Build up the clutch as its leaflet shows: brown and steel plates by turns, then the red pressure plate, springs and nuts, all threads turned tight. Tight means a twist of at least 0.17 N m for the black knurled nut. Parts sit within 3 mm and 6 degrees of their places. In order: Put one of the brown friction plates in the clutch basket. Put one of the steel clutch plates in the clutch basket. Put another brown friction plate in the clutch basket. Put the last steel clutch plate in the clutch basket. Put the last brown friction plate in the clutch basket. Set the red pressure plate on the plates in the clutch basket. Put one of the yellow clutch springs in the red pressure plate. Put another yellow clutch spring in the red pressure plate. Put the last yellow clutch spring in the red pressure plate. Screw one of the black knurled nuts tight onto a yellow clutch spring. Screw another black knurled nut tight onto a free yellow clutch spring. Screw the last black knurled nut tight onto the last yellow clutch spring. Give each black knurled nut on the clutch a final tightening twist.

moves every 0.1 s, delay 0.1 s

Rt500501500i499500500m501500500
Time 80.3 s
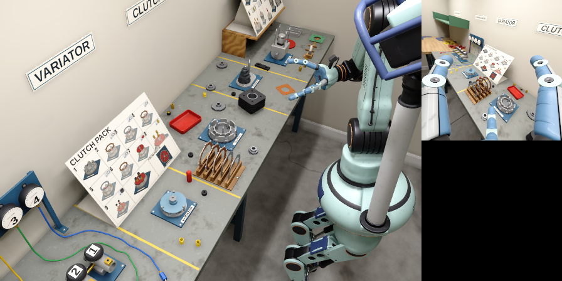C546 R577692506404507472475529593142t500418647i571541647m429541647e620617475

R497500501494499496500t500512500i490494500m510494500
R492501503484496490500
R486506504474494483500t500511499i491495499m509495499
R481512506467494476500t500507499i491495499m509495499
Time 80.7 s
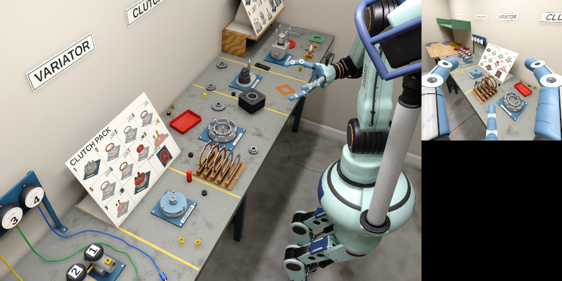C546 R575693506406512467475545586126t500429647i561535647m439535647e619617475

R477517506464496472500t500506500i490495500m510495500
R476521505465498470500t500505500i490494500m510494500
R476523504469500470500t500505500i489494500m511494500
R476523503472501470500t500507500i490494500m510494500
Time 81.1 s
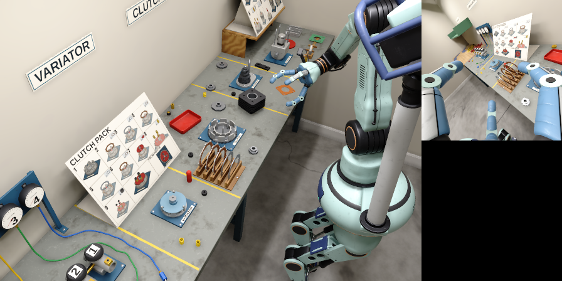C546 R565701508417527451500587549104t500437647i550529647m450529647e616618480

R476524501475502470500t500508500i490494500m510494500
R477524500478504472500t500509500i490494500m510494500
R477523500481505473500t500509500i490494500m510494500
R476523499483506473500t500509500i490494500m510494500
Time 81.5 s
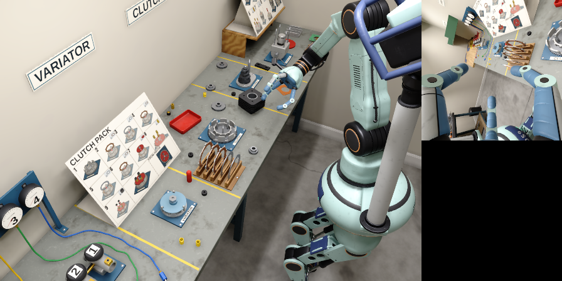C546 R555712508430541441540590515079t500446646i538522647m462522647e610622486

R476523497485506474500t500510500i490494500m510494500
R476524496487507475500t500512500i490494500m510494500
R476523496489508476500t500512500i489494500m511494500
R476523495490508477500t500512500i489494500m511494500
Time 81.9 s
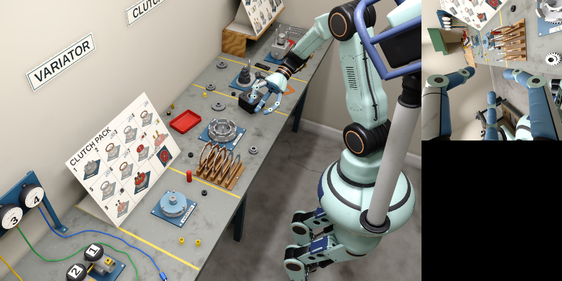C546 R544722507443552436572569492052t500460647i527516647m473516647e603625491

R476522493491508478500t500512500i490494500m510494500
R476522492492508479500t500512500i495497500m505497500
R476521491494509480500t500512500i496498500m504498500
R477522490495509481500t500503499i495497498m505497498
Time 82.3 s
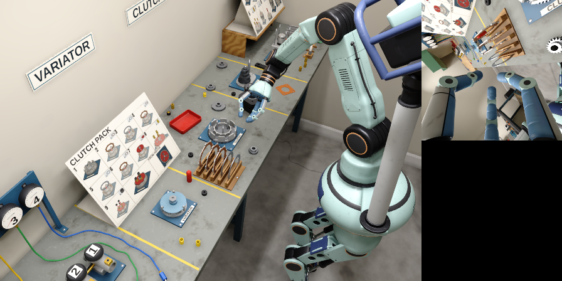C546 R534732504454560434588541476027t500474647i517510647m483510647e594630494

R477522489496509482500t500510496i484491492m516491492
R477521488496509483500t500504499i495497498m505497498
R478520486497509484500t500511496i489494494m511494494
R479520485498509486500t500500502i508505504m492505504
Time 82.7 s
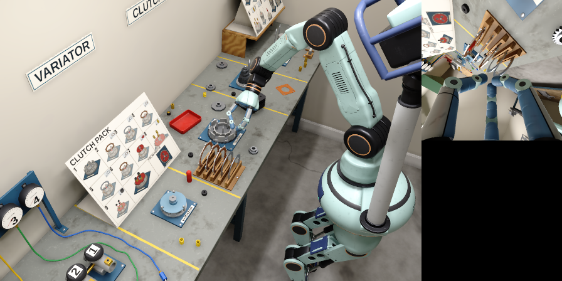C546 R524742499463567436591514462007t500483644i508504643m492504643e586634494

R482516487498508489500t500501500i499500500m501500500
R488510491499505493500t500496503i508505504m492505504
R494506495
R498502498500501499500
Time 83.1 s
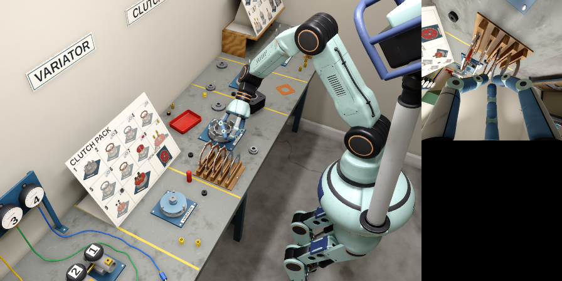C546 R518748494467571437588500453012t500484646i511507645m489507645e580638493

R500500500
hold
hold
R495509491
R491518483
